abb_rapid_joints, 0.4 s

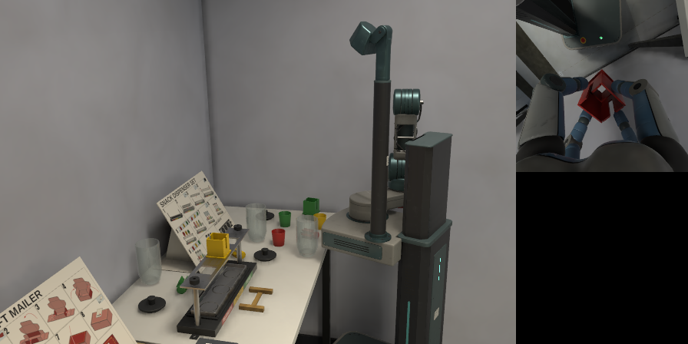R joints 117 -49 -20 146 0 53 -16, 60 -330 170, 0 0 -100, 61 -79 0, 71, tips 0 -45 158, 36 0 162, 0 45 158, -35 0 162. Torso joints 583. Base. Camera -739 1641 851, 60 -75 -28, -79 -62 -4
MoveAbsJ [116.7,-48.6,-19.8,146.5,-0.5,53.3,-15.6], vmax, fine, tool0;
g_MoveTo 71.2;
Set_thumb [0.0,-45.0,157.9];
Set_index [35.8,0.0,162.2];
Set_middle [0.0,45.2,157.8];
Set_ring [-35.2,0.0,162.0];
Set_torso [583.1];
Set_base [0.0,0.0,0.0];

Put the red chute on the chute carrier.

MoveAbsJ [116.6,-48.7,-19.8,146.5,-0.4,53.3,-15.6], vmax, fine, tool0;
Set_index [28.0,0.0,160.4];
Set_middle [0.0,45.3,157.8];
Set_ring [-27.6,0.0,160.4];
Set_base [1.0,0.0,-1.0];
